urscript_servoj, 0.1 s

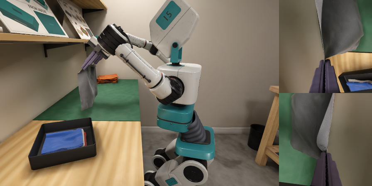R joints 123 21 -97 68 -75 66 -66, 647 -39 309, 57 36 -74, 68 30 67, 2. L joints 138 29 -105 95 -90 93 -8, 547 190 309, 61 27 -74, -68 -30 -67, 2. Torso joints 222. Base. Camera -77 876 443, 36 -88 -31, -92 -39 2
servoj([2.1551, 0.3699, -1.6949, 1.1851, -1.3039, 1.1457, -1.1574]) # right
rq_move(251) # right
servoj([2.4166, 0.5111, -1.8363, 1.6573, -1.5656, 1.6205, -0.1318]) # left
rq_move(251) # left
set_torso([0.222])
set_base([0.000, 0.000, 0.0000])

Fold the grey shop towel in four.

servoj([2.1458, 0.3793, -1.6984, 1.2003, -1.3207, 1.1162, -1.1510]) # right
rq_move(255) # right
servoj([2.4121, 0.5256, -1.8441, 1.6773, -1.5855, 1.6070, -0.1226]) # left
rq_move(255) # left
set_base([0.000, 0.000, -0.0003])
